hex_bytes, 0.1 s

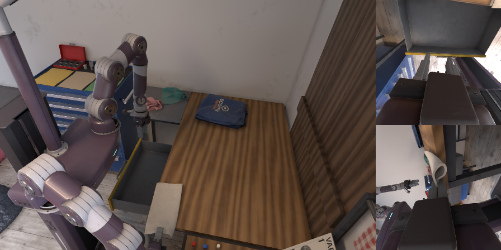R -92 1050 521, 12 21 97, -4 98 -20, 6. L -225 894 1004, -2 100 -9, -28 -9 -95, 41. Base. Camera 1865, 2 64 77, 100 -3 0

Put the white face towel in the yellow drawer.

8017647FB7B17F77FCFF680080080080080080090E800800800
